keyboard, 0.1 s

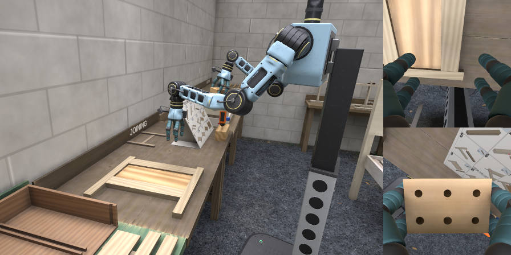R 166 250 1472, -32 94 -12, -35 0 94, 83, tips 19 -49 131, 19 50 131, -19 50 131, -19 -49 131. L -60 403 1111, -2 100 -6, 23 7 97, 79, tips 19 47 131, 19 -48 131, -19 -47 131, -19 47 131. Base. Camera 1376, 1 31 95, 100 -4 0

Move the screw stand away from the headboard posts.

R> w1 x15 L> w1 x1 B 13 -12 1.6
